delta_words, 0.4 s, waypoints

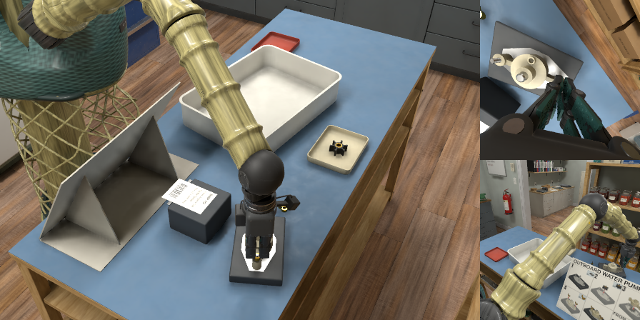R 41 899 717, -1 100 0, 3 0 -100, 3. Base. Camera 989, 0 67 75, 100 0 0

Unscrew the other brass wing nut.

R right 0 tipaway 1 ccw 49 tipright 1 close 3 B500500500
